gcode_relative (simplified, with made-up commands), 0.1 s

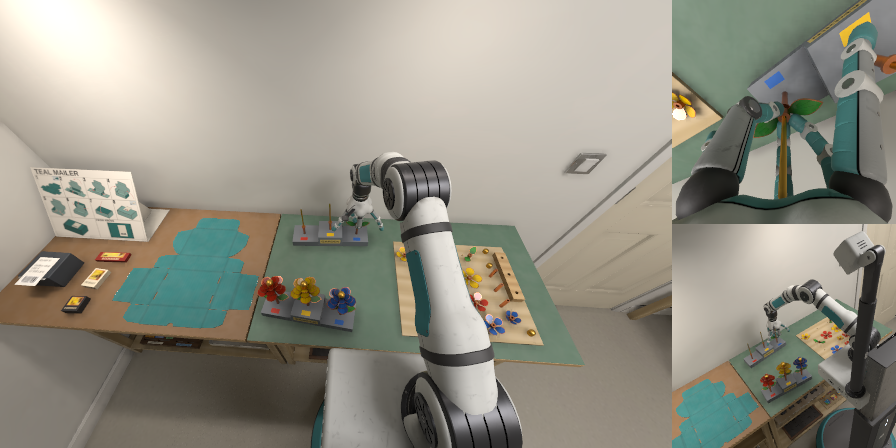R 695 146 106, 0 0 -100, 100 7 -1, 12, tips 0 -14 146, 98 -32 141, 8 12 146, -9 11 147, -94 -30 143. Base. Camera 21 193 894, 64 4 -76, 7 -100 0

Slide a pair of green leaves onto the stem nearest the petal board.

G91 G1 X-0.4 Y-0.1 Z-2.6 A0.0 B0.0 C0.0 S0.0
